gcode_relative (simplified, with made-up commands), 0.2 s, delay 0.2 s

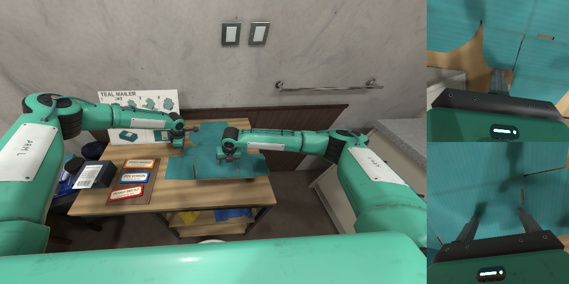R 548 -98 15, 7 0 -100, -1 -100 0, 85. L 650 145 14, 0 0 -100, -100 1 0, 0. Base. Camera 131 -4 647, 67 -4 -74, -5 -100 0

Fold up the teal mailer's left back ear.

T1 G91 G1 X0.0 Y0.0 Z0.0 A0.0 B0.0 C0.0 S85.0
T2 G91 G1 X0.1 Y-0.1 Z-0.4
